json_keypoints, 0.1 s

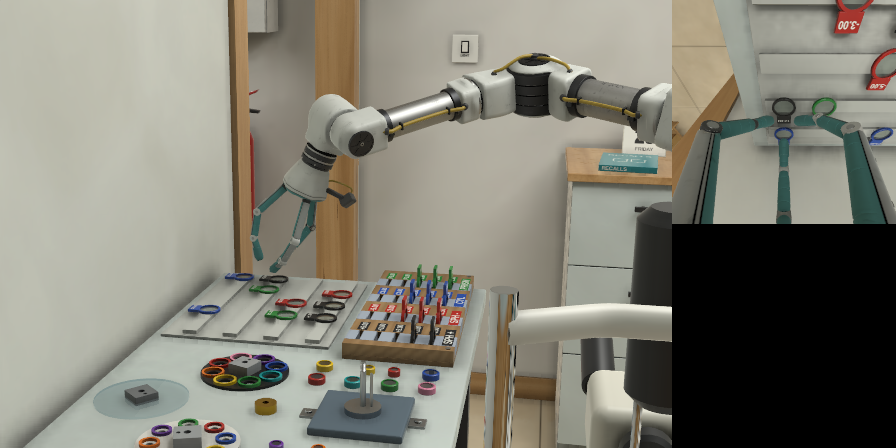R 822 -263 51, 41 2 -91, 40 89 21, 33, tips 0 -23 199, 20 12 200, -20 11 199. Base. Camera 243 1353 542, 26 -93 -24, -96 -27 0
{"arm": {"points": [772.0, -266.3, 160.1, 810.8, -287.3, 45.4, 832.3, -239.6, 56.4], "thumb": [0.0, -23.2, 199.4], "index": [19.8, 12.0, 199.6], "middle": [-20.0, 11.3, 199.3]}, "base": [0.0, 0.0, 0.000]}

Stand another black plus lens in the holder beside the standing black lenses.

{"arm": {"points": [784.2, -266.1, 158.5, 826.4, -287.3, 45.0, 847.7, -239.5, 56.6], "thumb": [0.0, -22.7, 199.3], "index": [20.0, 12.0, 199.6], "middle": [-20.3, 11.4, 199.4]}, "base": [0.1, 0.1, 0.000]}
